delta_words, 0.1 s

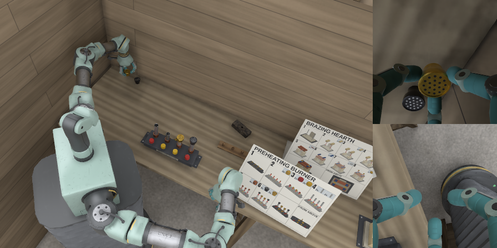R 270 1242 473, -1 100 0, -94 -1 -34, 36, tips 0 -26 146, 23 13 146, -23 13 147. L -237 1320 1324, 5 100 8, -52 -5 86, 33, tips 0 24 146, 22 -13 146, -20 -12 146. Base. Camera 2232, 8 81 58, 99 -10 0

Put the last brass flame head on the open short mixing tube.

R right 1 tipaway 0 open 1t500500500i500500500m500500500 L right 56 up 24 near 36 tipnear 1 cw 7 close 15t500490496i487508494m512507495 B500500500
